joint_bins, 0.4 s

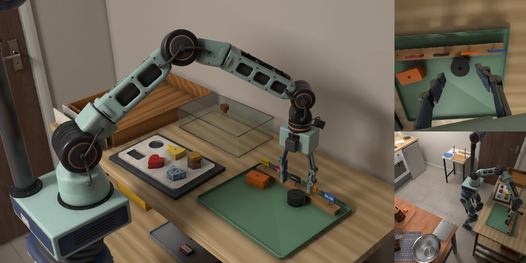R joints 13 51 -26 75 23 59 -52, 563 -283 83, 0 -1 -100, 17 -98 1, 75. Torso joints 396. Base. Camera -410 -1037 947, 55 68 -49, 76 -65 -5

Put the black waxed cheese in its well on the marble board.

129 138 130 129 133 117 125 139 128 128 128 128
